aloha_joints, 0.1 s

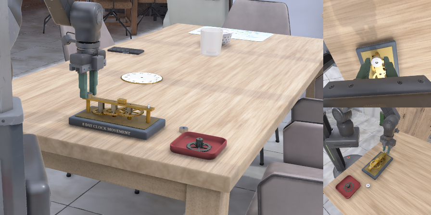R joints 32 41 96 0 43 106, 405 -294 847, 0 0 -100, 66 -75 0, 33. Torso joints 426. Base. Camera -1093 -39 1301, 90 -29 -31, -29 -95 4
[0.563, 0.708, 1.680, 0.000, 0.756, 1.852, 0.30, 0.426, 0.000, 0.000, 0.000]

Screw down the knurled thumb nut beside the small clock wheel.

[0.561, 0.707, 1.682, -0.001, 0.752, 1.375, 0.30, 0.426, 0.000, 0.000, 0.000]
